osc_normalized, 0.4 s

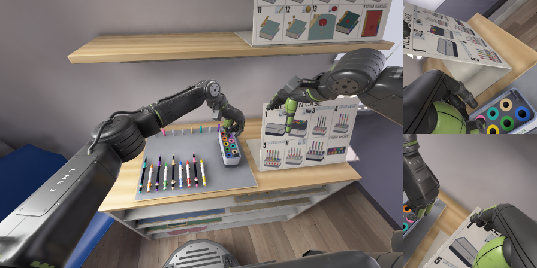R 443 -320 275, 1 0 -100, 100 1 1, 96, tips 15 -12 123, 21 106 124, 4 106 125, -13 107 122, -28 104 102. L 503 -194 153, 0 -1 -100, 8 100 -1, 9, tips 21 -32 125, 21 -64 126, 5 -47 113, -11 -47 111, -23 -48 110. Base. Camera 103 -14 585, 69 -9 -72, -13 -99 0

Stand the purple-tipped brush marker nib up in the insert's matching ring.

[0.000, 0.000, 0.000, 0.000, 0.000, 0.000, -1.00, 0.000, 0.000, 0.000, 0.000, 0.000, 0.000, 0.000, 0.000, 0.000, 0.000, 0.000, 0.000, 0.000, 0.000, 0.000, 0.000, 0.000, 0.000, 0.000, 0.000, 0.000, 1.00, 0.000, 0.000, 0.000, 0.000, 0.000, 0.000, 0.002, 0.081, -0.123, 0.019, 0.094, -0.130, 0.000, 0.000, 0.000, 0.000, 0.000, 0.000]
